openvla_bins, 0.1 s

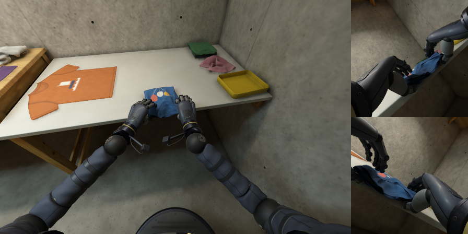R 15 -48 643, -16 -22 96, -12 -96 -24, 32, tips 15 21 124, 21 67 125, 4 69 125, -12 72 122, -28 90 109. L -104 -27 626, 34 -18 92, -24 93 27, 37, tips 15 -18 125, 21 -72 126, 4 -70 126, -13 -72 122, -28 -66 109. Base. Head 0 49. Camera 476, 0 -66 -75

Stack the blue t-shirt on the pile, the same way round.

128 128 128 128 128 128 69 128 129 128 128 127 128 128 127 128 128 126 128 128 128 128 128 129 128 128 128 128 74 128 126 128 128 130 128 128 129 128 128 130 128 128 129 128 128 128 128 128 128
